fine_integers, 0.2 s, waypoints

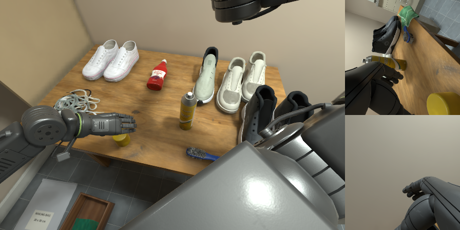R 469 -354 443, 94 3 -33, 8 -99 15, 81, tips 13 -10 103, 18 89 104, 3 90 105, -11 90 102, -24 88 86. L 416 -25 115, 42 -29 -86, 53 85 -3, 80, tips 13 7 104, 18 -85 105, 4 -85 105, -10 -86 102, -23 -82 89. Camera 114 -40 543, 49 -31 -82, -54 -84 0
46942,-35380,44255,24917,2296,17765,8060,1252,-1034,10329,1776,8898,10428,330,8962,10528,-1056,8989,10218,-2364,8785,8576,41585,-2521,11492,7152,25278,-2304,7967,1275,694,10433,1780,-8547,10546,352,-8518,10516,-1029,-8577,10241,-2307,-8227,8871

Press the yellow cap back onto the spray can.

46974,-35418,44185,24903,2301,17766,8060,1252,-1034,10329,1776,8898,10428,330,8961,10529,-1056,8989,10218,-2364,8784,8576,42558,-725,11119,7032,26376,-1533,7881,1285,715,10462,1783,-8551,10576,344,-8527,10515,-1026,-8596,10237,-2368,-8493,8697
